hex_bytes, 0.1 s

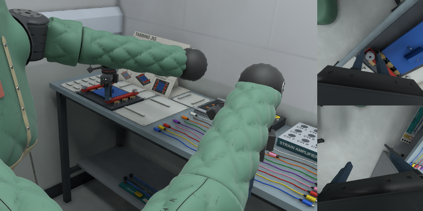R 209 428 637, 0 100 0, 19 0 98, 110. L -204 626 1543, 0 100 0, 14 0 99, 33. Base. Camera 1500, 2 39 92, 100 -5 0

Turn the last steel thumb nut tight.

8008008008008008000008007FB7FC801802560B2A800800800
